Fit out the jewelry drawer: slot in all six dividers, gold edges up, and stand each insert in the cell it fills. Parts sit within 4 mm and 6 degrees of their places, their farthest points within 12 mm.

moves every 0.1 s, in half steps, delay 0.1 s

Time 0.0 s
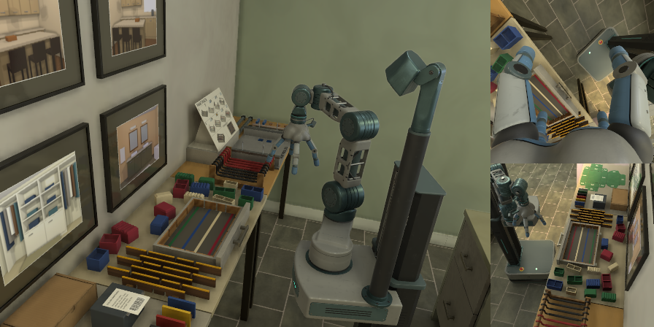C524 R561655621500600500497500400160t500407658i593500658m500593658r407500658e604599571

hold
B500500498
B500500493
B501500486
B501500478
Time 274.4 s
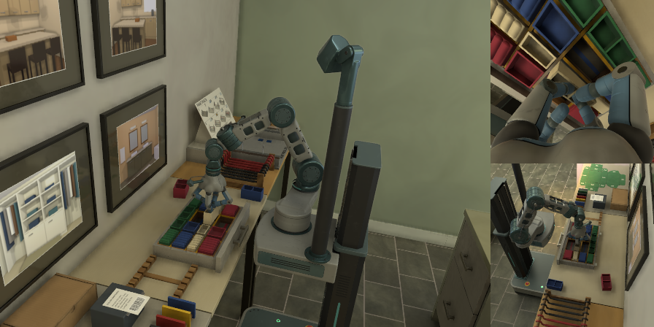C524 R484712615500600500525500597000t500492657i521500625m500512658r479500624e544607621

hold
hold
hold
R500498500504500500500
R500498498510500497500
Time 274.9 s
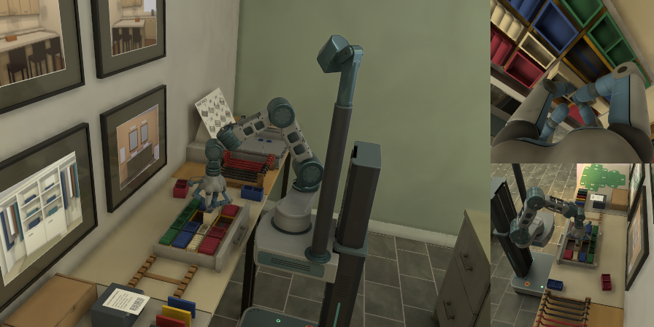C524 R484712615500600500525500597000t500492657i521500625m500512658r479500624e544607621

R498500496512500497500
R498504494512500497500
R500512498
R500520500e482500501
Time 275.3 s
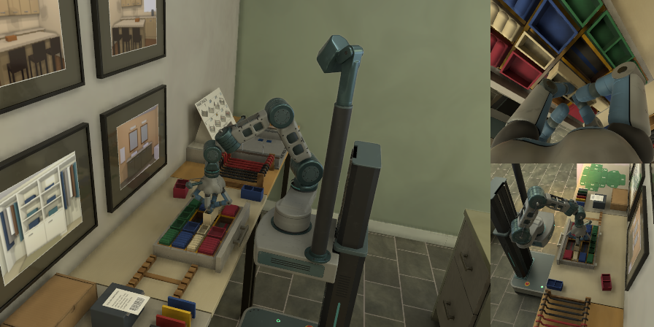C524 R483712615501600507525493597000t500492657i521500625m500512658r479500624e542608619

R500528500
R500534500
R502534500
R500530500
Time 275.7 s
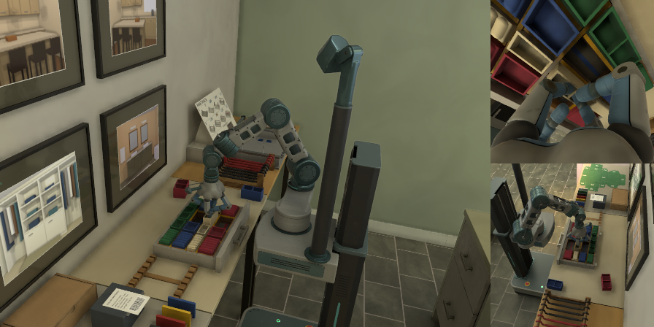C524 R483718615502600508525492596000t500492657i521500625m500512658r479500624e538608619

R498520500
R500510500
R500502500500500500500
hold
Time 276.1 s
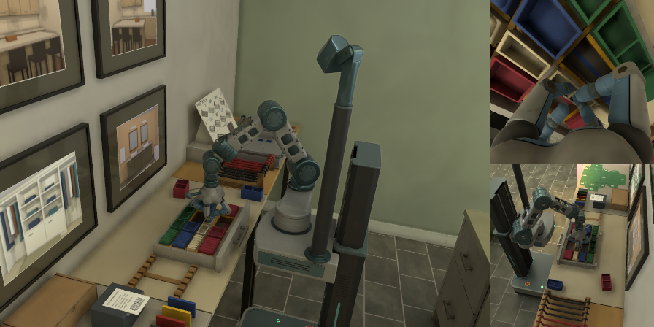C524 R483722615502600508525492596000t500492657i521500625m500512658r479500624e536610619

hold
Rt500497500m500503500
hold
Rt500497500
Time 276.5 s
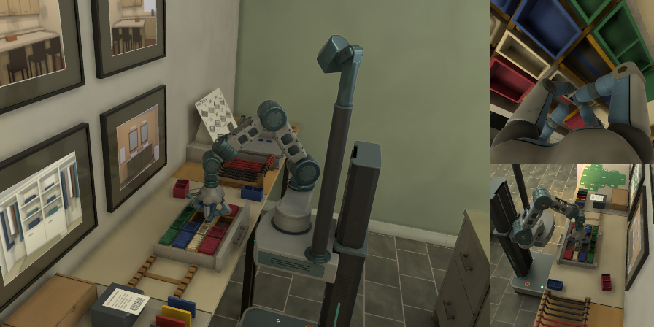C524 R483722615502600508525492596003t500491657i521500625m500513658r479500624e536610619

Rt500497500m500503500
Rt500497500
Rt500496500m500503500
Rt500495501
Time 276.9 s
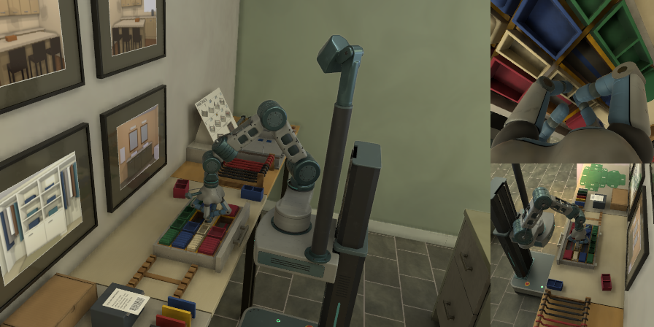C524 R483722615502600508525492596010t500487656i521500625m500516658r479500624e536610619

Rt500495501
hold
hold
R500496500
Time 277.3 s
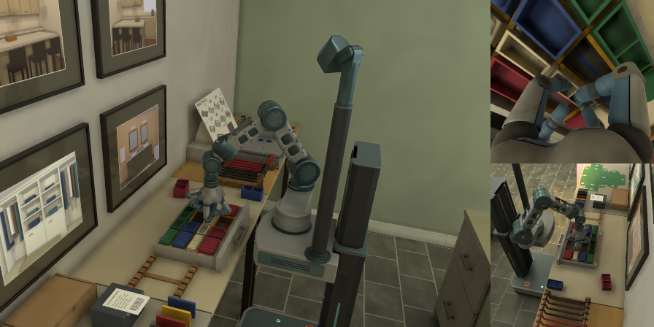C524 R483722615502600508525492596016t500482657i521500625m500517658r479500624e536610619

R500488500
R500478500
R500470500
R500474500
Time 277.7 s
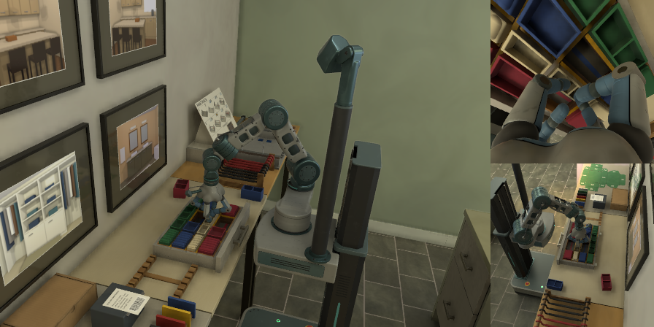C524 R483719615502600508525492596017t500482658i521500625m500517658r479500624e537609619

R500482500
hold
hold
hold
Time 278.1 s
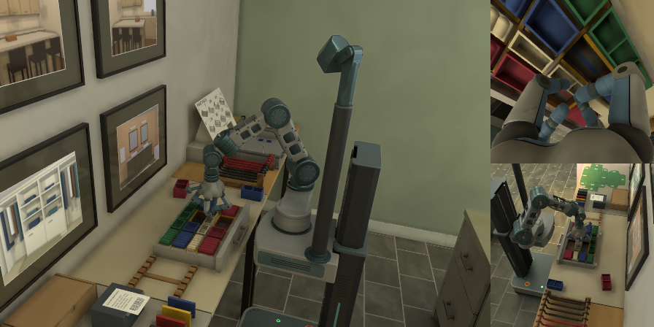C524 R483716615502600508525492596017t500482658i521500625m500517658r479500624e539608619

R500496500500498500500
R502494502500494498500
R504496506498486496500
R507500512498480496500
R511500521498472494500
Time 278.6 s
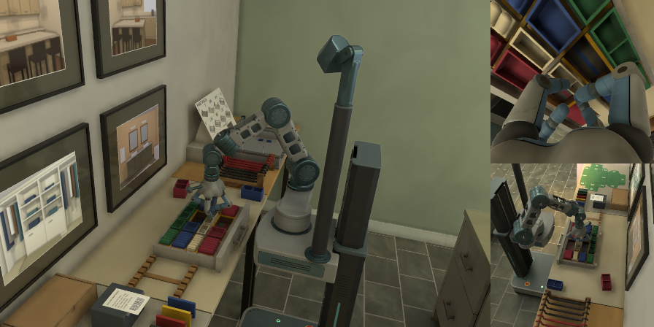C524 R484715615503600507520492598017t500482658i521500625m500517658r479500624e539607620

R518500531498466492500
R526500545497462490500
R533500554499462490500
R538500566500462492500
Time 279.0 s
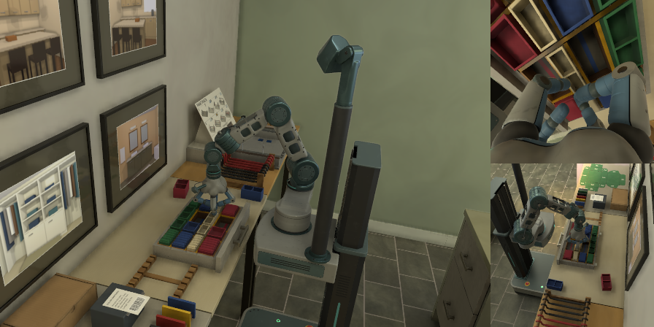C524 R488715621506600507496494600017t500482658i521500625m500517658r479500624e540607622

R544500576500462492500
R551500583499462490500
R553498589501462490500
R555500595503462490500e531500516
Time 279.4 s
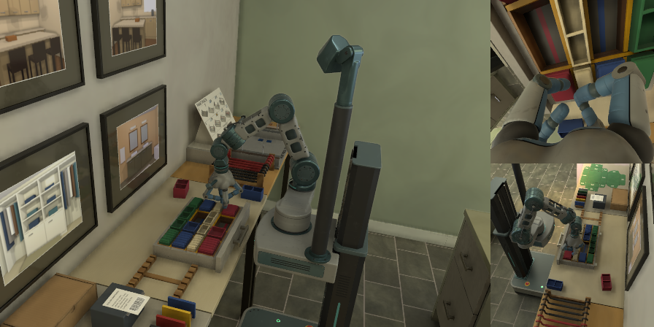C524 R497715637510599508469495595017t500482658i521500625m500517658r479500624e545605627

R557500597504462492500
R559500595504462492500
R557500595503462490500
R555500591506462492500
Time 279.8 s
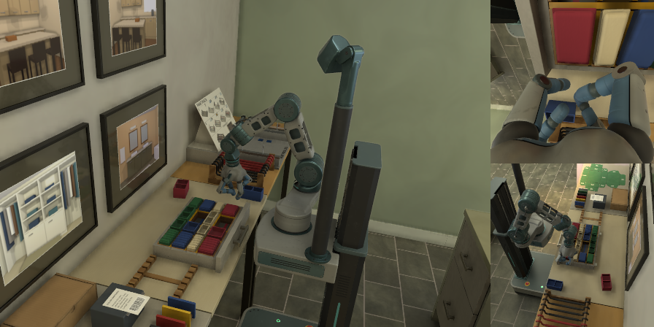C524 R509715657513598513444496583017t500482658i521500625m500517658r479500624e551605631

R553500587506462492500
R548498578508460492500
R542500570508460492500
R535500558508462494500
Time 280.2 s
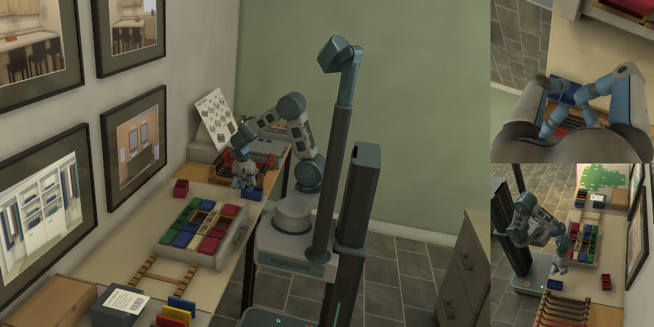C524 R520715676515597520423498564017t500482658i521500625m500517658r479500624e555604635

R529500549508462494500
R520504535508464494500
R515508523508466496500
R509516514506474498500
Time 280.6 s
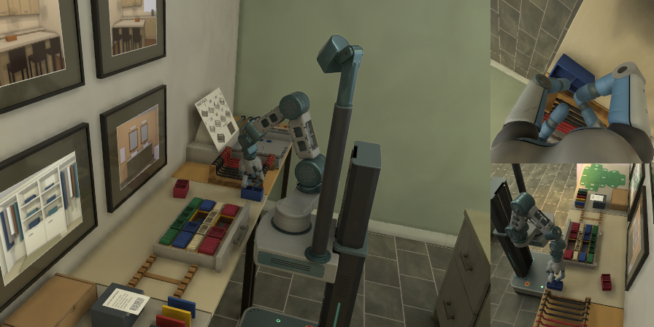C524 R526716687512595528409500541017t500482658i521500625m500517658r479500624e558604636

R504520508504484498500
R502518504502492498500
R500512502
hold
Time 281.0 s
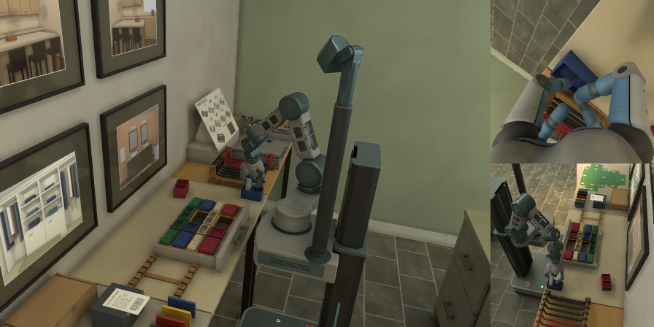C524 R527719689510594533404500528017t500482658i521500625m500517658r479500624e558605637

hold
hold
R500504500
R500510500
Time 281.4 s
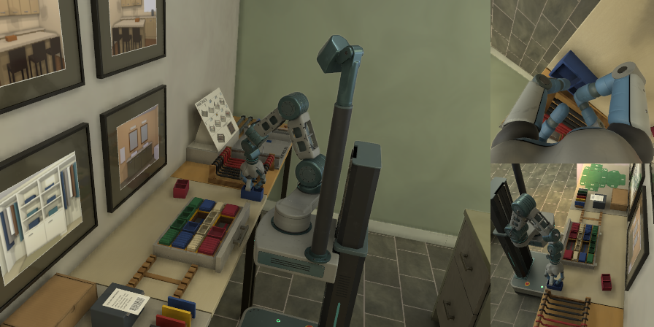C524 R527720689510594533404500528017t500482658i521500625m500517658r479500624e557605638

R500520500e494512504
R500526500
R500524500
R500514500
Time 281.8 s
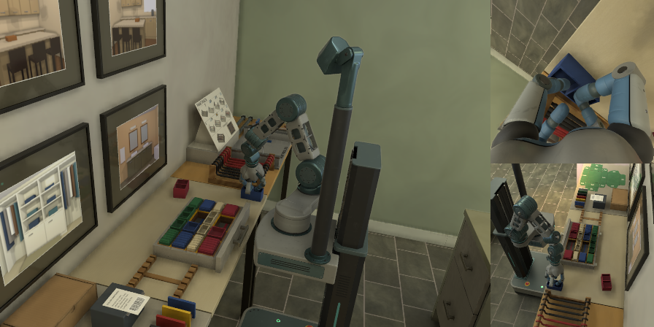C524 R527724689510594533404500528017t500482658i521500625m500517658r479500624e556607639

R500506500
R500502498
hold
hold
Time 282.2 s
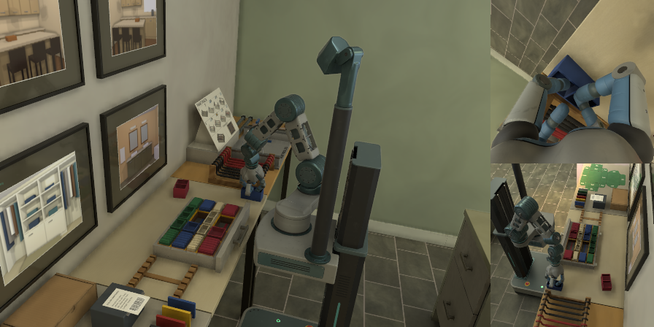C524 R527726689510594533404500528017t500482658i521500625m500517658r479500624e554608639

R500500500
Rt500503501m500497500
hold
Rt500503500
Rt500503500m500497500
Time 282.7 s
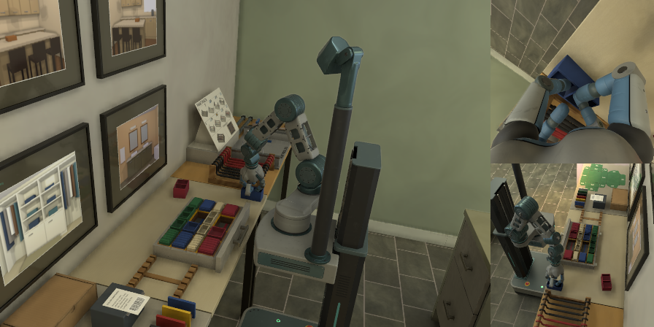C524 R527725689510594533404500528012t500484658i521500625m500515658r479500624e554608639

Rt500503500
Rt500503500m500497500
Rt500503500m500497499
Rt500504500m500496499
Rt500504499m500496499
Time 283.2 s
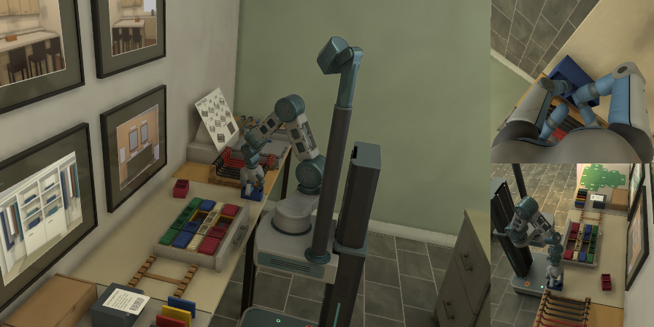C524 R527726689510594533404500528005t500488658i521500625m500512658r479500624e554608639

Rt500506498m500496499
Rt500508496m500495498
Rt500508496m500494497
Rt500506496
R500498500t500504497
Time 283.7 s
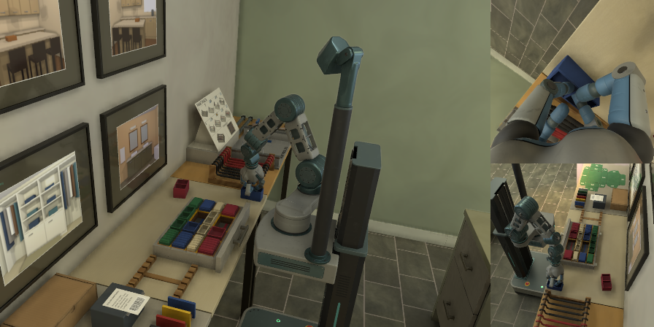C524 R527726689510594533404500528000t500492658i521500625m500511658r479500624e554608639

R500492500t500502498
R498480498500504500500
R496456494500512500500
R489434491500522500500t500502499m500496498
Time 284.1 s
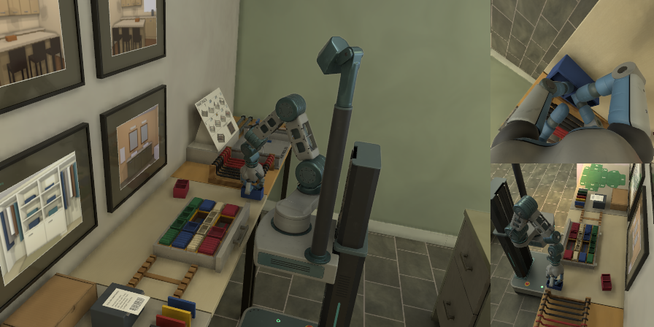C524 R527723689510594532404500530001t500491657i521500625m500510658r479500624e555607639

R481424479500530500500t500503499m500494497
R472430469500536500500t500504498
R462454456500540500500t500506497
R453478444500540498500t500507496
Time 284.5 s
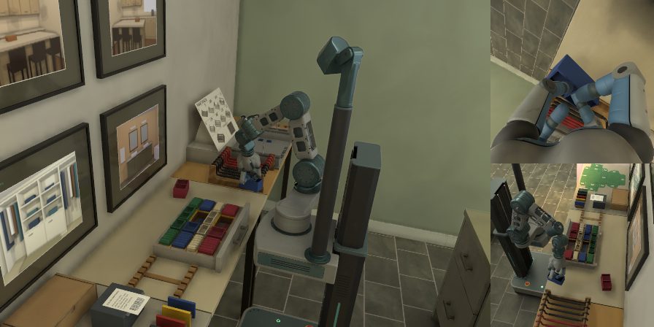C524 R523708683517594530413499550000t500491657i521500625m500510657r479500624e559603634

R442494433500540498500t500508496
R436498423500540500500
R432500418500540500500
R429500414500540500500e441520485
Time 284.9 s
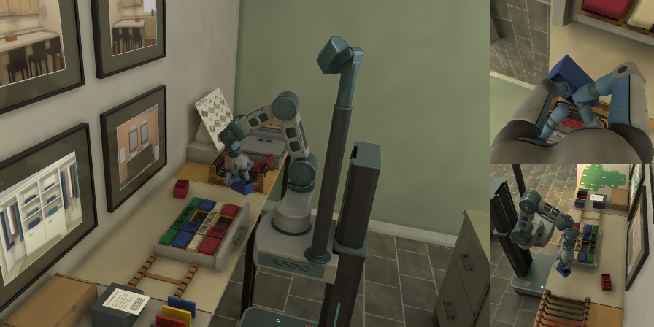C524 R511707669525594524432500573000t500492657i521500625m500511658r479500624e549604632

R427500414500540500500
R429500412500540500500
R425502414498538500500
R425502414498538500500
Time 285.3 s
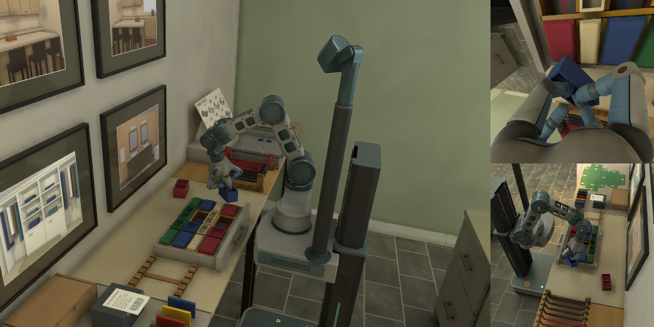C524 R496707650531594516455499589000t500492657i521500625m500511658r479500624e537608629

R431500416498540502500
R432500418498540502500
R436500425498540502500
R442500433498540500500e462536500
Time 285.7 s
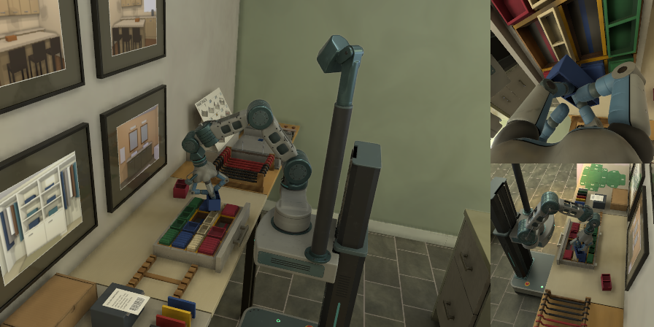C524 R482707632534594507482499598000t500492657i521500625m500511658r479500624e525612626

R453498446498540500500e466534508
R464500460498540502500e471520516
R474504471498538502500
R483510481498534502500
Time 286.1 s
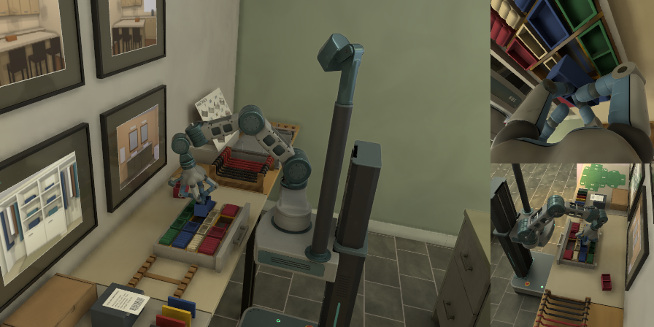C524 R473707621535594497510499599000t500492657i521500625m500511658r479500624e517618626

R489516491498524502500
R496522498498514500500
R498518500
R500510500
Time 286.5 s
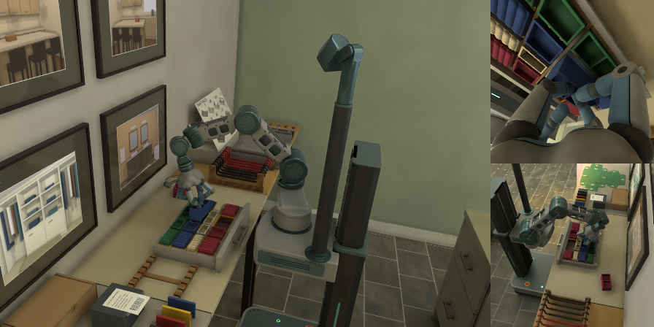C524 R471711618534594492525499597000t500492657i521500625m500511658r479500624e514619629

R500504500
hold
R500500500500500502500
hold
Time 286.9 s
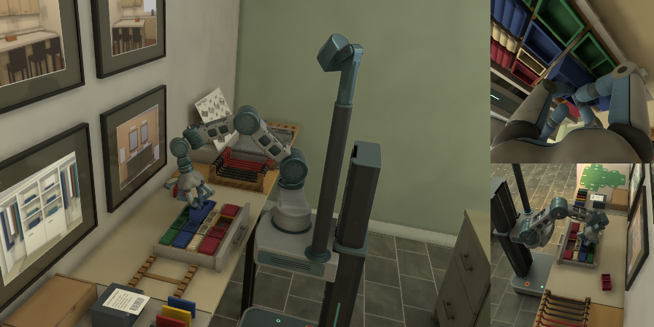C524 R471712618534594492525500597000t500492657i521500625m500511658r479500624e513620629

hold
hold
R498500500504498498500
R498498498508496498500
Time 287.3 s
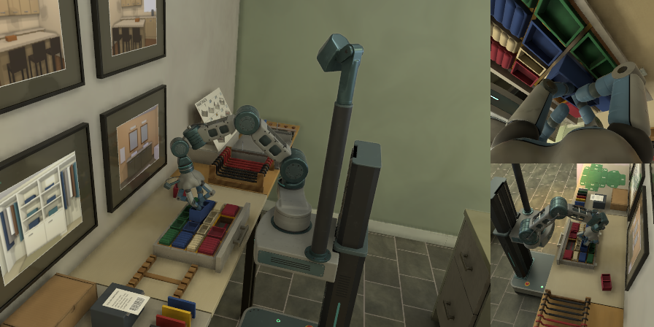C524 R471712618533594492525500597000t500492657i521500625m500511658r479500624e514619629

R498500496512496497500
R500500496514494497500
R500508496
R500516498504498498500
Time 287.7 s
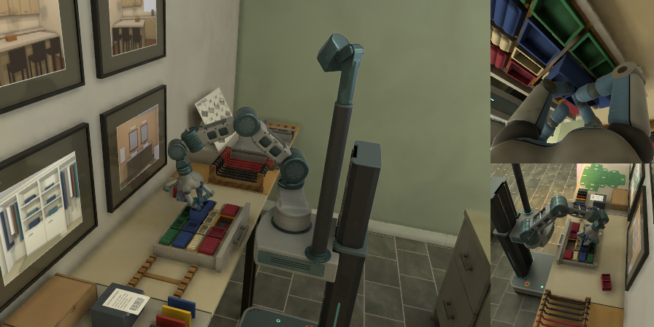C524 R471712618535594500521491597000t500492657i521500625m500511658r479500624e513620625

R500528500
R500536500
R500538500e494524498
R500534500e492522498
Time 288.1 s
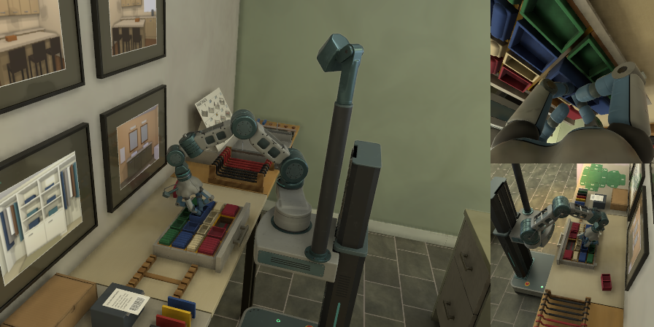C524 R470718618536593501521490597000t500492657i521500625m500511658r479500624e510622624

R500522500
R500510500
R500504500
hold
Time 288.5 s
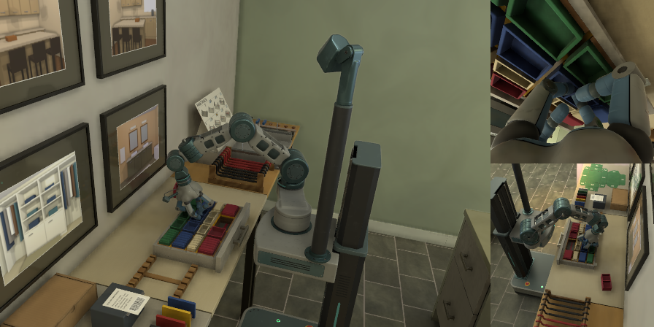C524 R471723618536593501521490597000t500492657i521500625m500511658r479500624e509625623

hold
Rt500497500m500503500
hold
Rt500497500
Rt500497500m500503500
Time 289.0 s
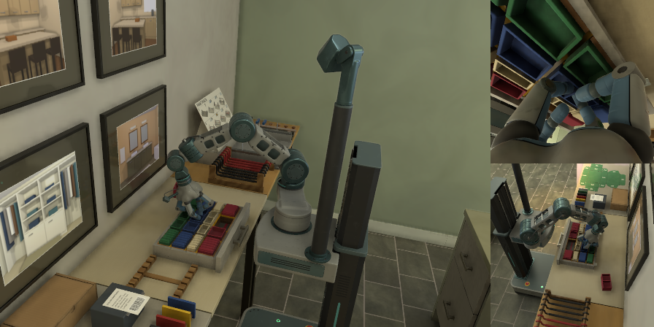C524 R470723618536593501521490597005t500490656i521500625m500514658r479500624e509625623

Rt500497500
Rt500497500m500503500
Rt500497500
Rt500497500
Rt500496500
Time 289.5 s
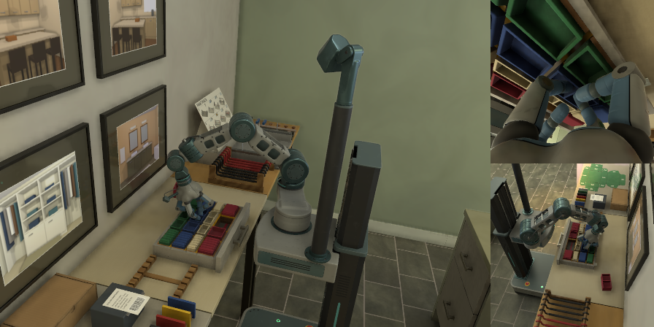C524 R470723618536593501521490597011t500487656i521500625m500517658r479500624e509625623

Rt500495501
Rt500493502
Rt500492504
Rt500494503
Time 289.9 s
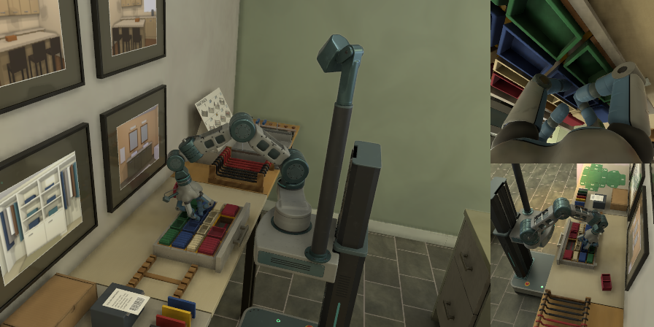C524 R470722618536593501521490597016t500482656i521500625m500517658r479500624e509625623

R500500500t500497502
R500494498t500499502
R500486498t500500501
R500474500t500502500
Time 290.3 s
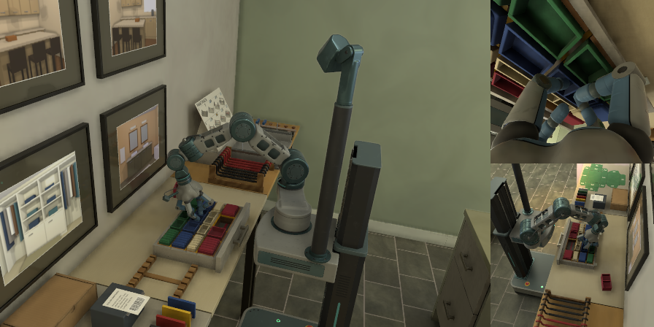C524 R470721618536593501521491597018t500480659i521500625m500517658r479500624e509625623

R500472502t500502499
R500478500m500501500
R500488500
Rt500500499
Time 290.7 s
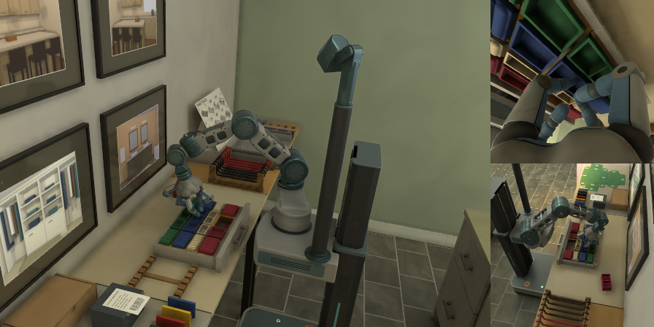C524 R470716618536593501521490597016t500482658i521500625m500517658r479500624e511623624

R500498500
hold
hold
R498498504
R497496510500500502500
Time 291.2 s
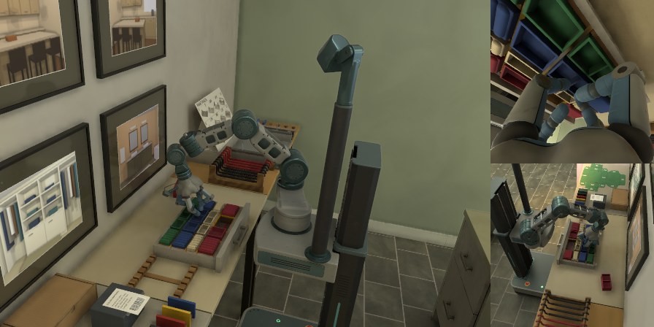C524 R470716618536593501521490597017t500482657i521500625m500518658r479500624e511622624

R491496526
R484498545500498504500
R474500568498496508500
R467500586499494512500
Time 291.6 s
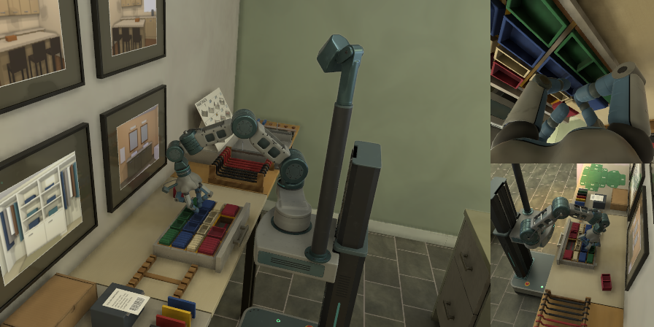C524 R468715625534594501520491598017t500482657i521500625m500518658r479500624e511622625

R463500600501492514500
R460500604501492516500e498512536
R460500604499490518500e498518542
R460498606499490520500
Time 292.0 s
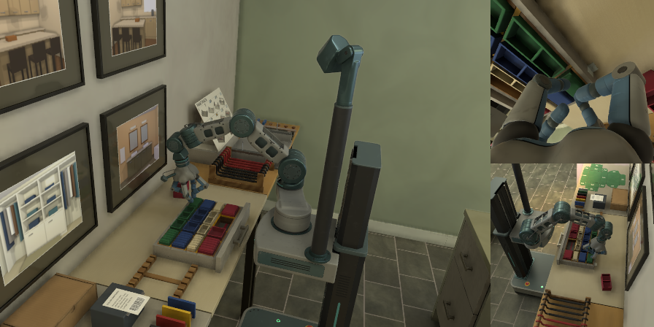C524 R459716646524597502516494599017t500482657i521500625m500518658r479500624e510624633

R462498608499490522500
R460500606499490522500
R460500606499490518500
R461500602499492516500
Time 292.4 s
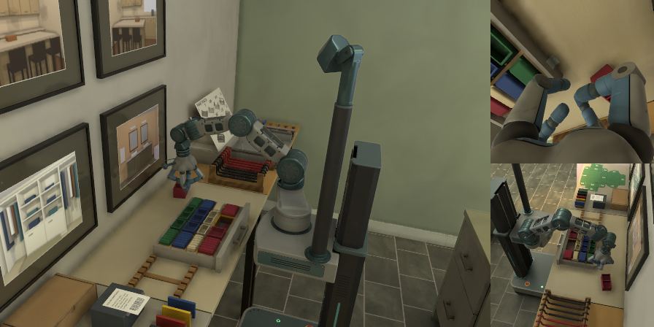C524 R451715668509600501510498600017t500482657i521500625m500518658r479500624e509627643

R465504592499494512500
R470508580499496510500
R477514555e488536529
R486520535500498504500
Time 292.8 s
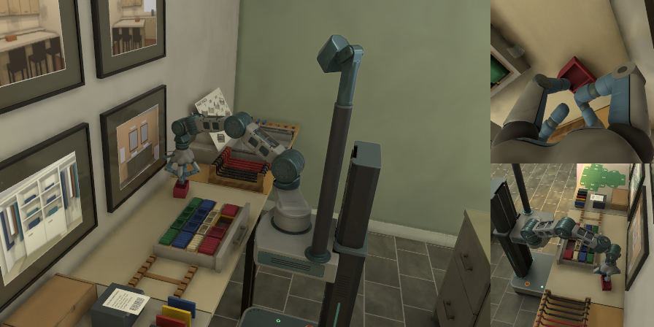C524 R443716686502600500506500600017t500482657i521500625m500518658r479500624e505634653

R493518516
R496512506
hold
hold
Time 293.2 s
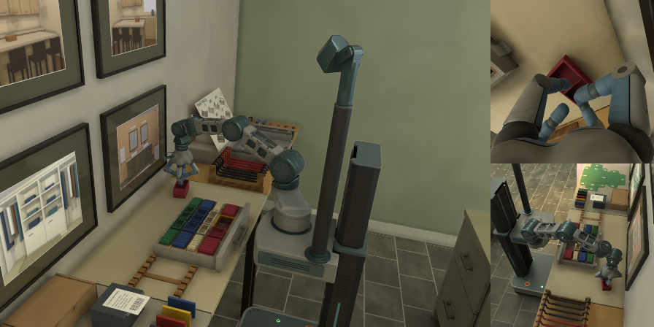C524 R442720690501600500505500600017t500482657i521500625m500518658r479500624e503638656

hold
R500504500
R502510500
R502520500
R500526500
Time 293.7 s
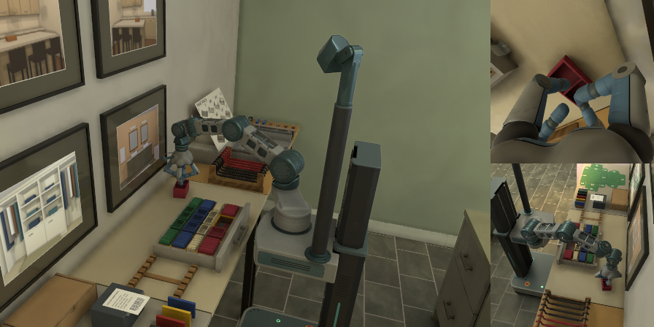C524 R442721690500600500505500600017t500482657i521500625m500518658r479500624e504639656

R498524500
R500516498
R500506500500500502500
hold
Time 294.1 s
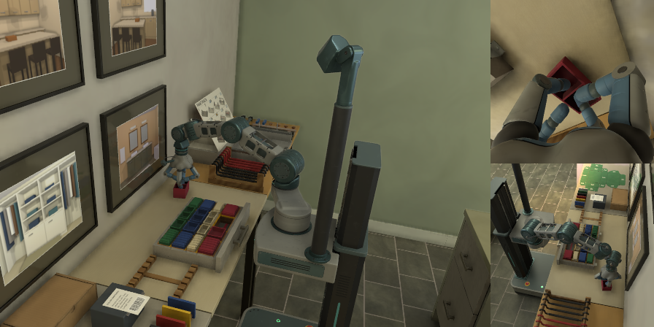C524 R442725689501600500505500600017t500482657i521500625m500518658r479500624e503640657

hold
hold
Rt500503501m500497500
hold
Rt500503500
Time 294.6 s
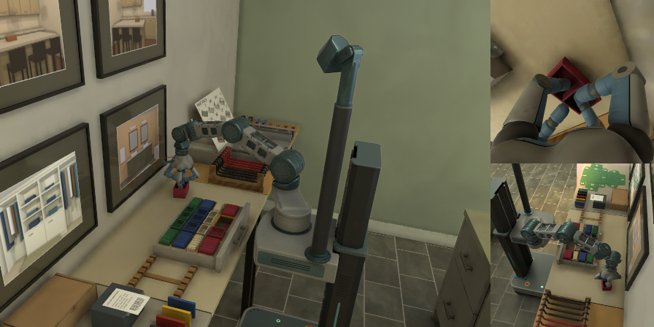C524 R442725690500600500505500600016t500482658i521500625m500518658r479500624e503640657

Rt500504500m500497500
Rt500504500
Rt500504499m500497500
Rt500505499m500497499
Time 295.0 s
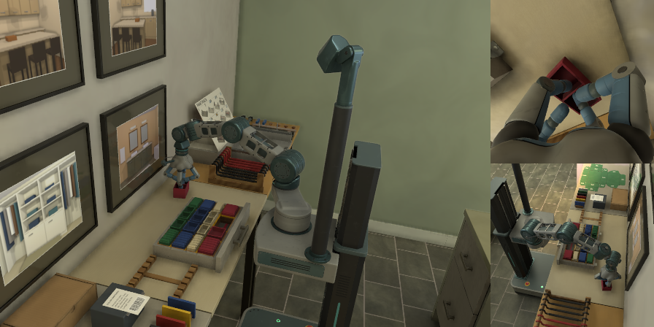C524 R442725690500600500505500600008t500487658i521500625m500514658r479500624e503640657

Rt500504499m500496499
Rt500503499m500496499
Rt500503499
Rt500503498m500496498
Rt500504497m500494497
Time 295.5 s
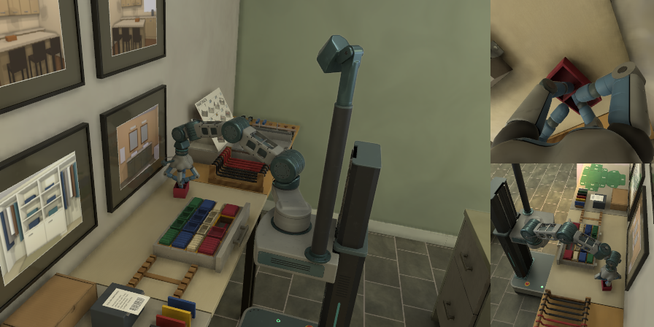C524 R442725690500600500505500600001t500491657i521500625m500511658r479500624e503640657

Rt500504497
R502496498t500505497
R502488498m500494497
R504468494
R509442485
R520426471500502500500
